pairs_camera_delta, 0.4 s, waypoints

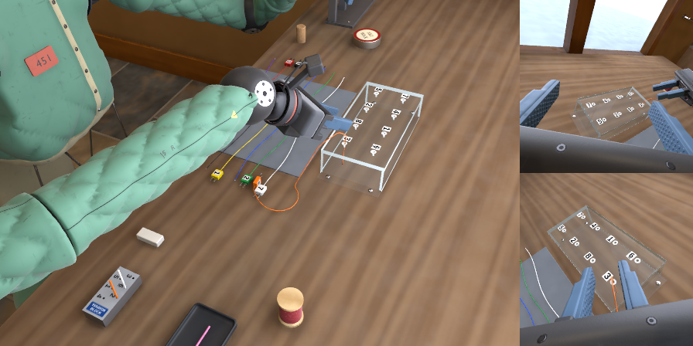R 136 -96 937, 75 10 65, 49 58 -65, 30. L 230 -360 1072, 36 77 -52, -92 21 -33, 110. Camera 709, -5 -72 -69

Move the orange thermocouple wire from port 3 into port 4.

R: position x=+18 y=+24 z=+33 | L: rotation rx=+0.0 ry=+0.0 rz=-0.1
